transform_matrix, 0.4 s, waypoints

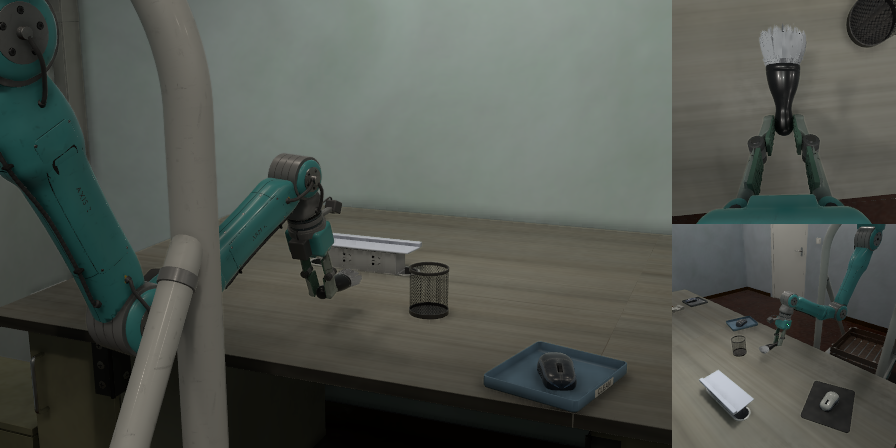R 900 -185 75, 32 -7 -95, -15 -99 3, 23. Camera -604 -766 588, 91 33 -24, 34 -94 -2
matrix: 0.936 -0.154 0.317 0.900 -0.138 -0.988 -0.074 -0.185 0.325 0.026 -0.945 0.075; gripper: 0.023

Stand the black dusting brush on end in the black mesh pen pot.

matrix: 0.980 0.171 0.098 0.911 0.192 -0.943 -0.274 -0.202 0.045 0.287 -0.957 0.139; gripper: 0.000
